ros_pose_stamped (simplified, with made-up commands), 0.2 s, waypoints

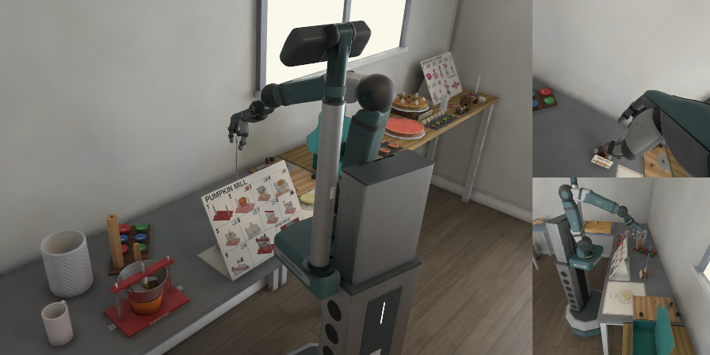R 454 145 332, 5 19 -98, 100 7 7, 24, tips 15 20 124, 15 74 125, 6 44 74. Base. Camera -878 866 1039, 74 -47 -48, -53 -85 2
pose: {position: {x: 0.4542, y: 0.1448, z: 0.3322}, orientation: {x: -0.677, y: -0.729, z: -0.089, w: 0.047}}
gripper: {position: 0.0241}
thumb: {thumb_x: 0.0149, thumb_y: 0.0195, thumb_z: 0.1245}
index: {index_x: 0.0152, index_y: 0.0737, index_z: 0.1254}
middle: {middle_x: 0.0062, middle_y: 0.0435, middle_z: 0.0743}
base: {forward: 0.0000, left: 0.0000, turn_left: 0.000}

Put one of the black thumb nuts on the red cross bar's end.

pose: {position: {x: 0.4648, y: 0.0859, z: 0.3210}, orientation: {x: -0.716, y: -0.694, z: -0.076, w: 0.033}}
thumb: {thumb_x: 0.0149, thumb_y: 0.0200, thumb_z: 0.1243}
index: {index_x: 0.0149, index_y: 0.0739, index_z: 0.1253}
middle: {middle_x: 0.0064, middle_y: 0.0431, middle_z: 0.0738}
